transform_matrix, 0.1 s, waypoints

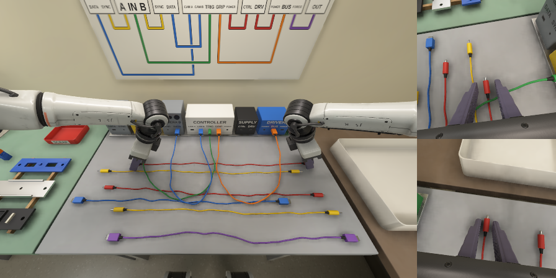R 470 -366 17, 0 -50 -86, -100 1 0, 25. L 467 268 19, 0 50 -87, 100 -1 0, 37. Base. Head 0 48. Camera 148 0 499, 67 0 -74, 0 -100 0
right matrix: -0.008 -1.000 -0.001 0.470 -0.864 0.007 -0.503 -0.366 0.503 -0.003 -0.864 0.017; gripper: 0.025
left matrix: 0.009 1.000 0.004 0.467 0.865 -0.010 0.501 0.268 0.501 -0.001 -0.865 0.019; gripper: 0.037
base: 0.000 0.000 0.000
head: 0.001 0.837

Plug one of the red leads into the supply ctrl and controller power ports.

right matrix: -0.007 -1.000 -0.001 0.471 -0.865 0.007 -0.502 -0.366 0.502 -0.003 -0.865 0.018; gripper: 0.000
left matrix: 0.008 1.000 0.008 0.466 0.868 -0.011 0.496 0.268 0.496 0.003 -0.868 0.017; gripper: 0.000
base: 0.001 0.000 0.000
head: 0.017 0.835
